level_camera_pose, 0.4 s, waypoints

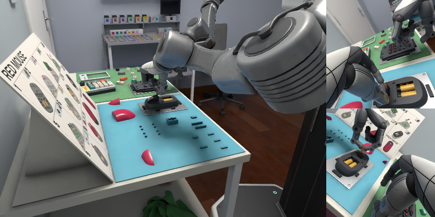R 31 304 893, -11 99 -13, -86 -16 -49, 20, tips 16 26 122, 17 76 123, 7 47 80, -11 43 71. L -22 300 754, 1 97 24, 60 18 -78, 0, tips 18 -41 122, 20 -59 124, 7 -47 77, -11 -43 69. Base. Camera 363, 0 44 90, 100 0 0
R508576473489599487414484451020t500500500i500500500m500500500r500500500 L495575438501597524560518422000t500500500i500500500m500500500r500500500 B500500500

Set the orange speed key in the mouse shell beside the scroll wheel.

Rm499500500r500500499 L493575438502598522546518413000t499499500i500501500
